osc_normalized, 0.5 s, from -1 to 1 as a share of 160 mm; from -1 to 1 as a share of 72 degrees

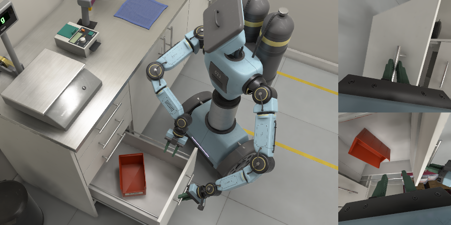R 444 68 335, 53 15 -84, -48 86 -15, 39. L 506 275 201, 59 -47 -66, 33 -60 73, 12. Camera 1038 831 2090, -35 -46 -82, -82 58 3

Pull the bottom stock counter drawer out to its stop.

[0.000, 0.000, 0.000, 0.000, 0.000, 0.000, 0.29, -0.064, 0.126, -0.006, 0.000, 0.000, 0.000, 1.00]
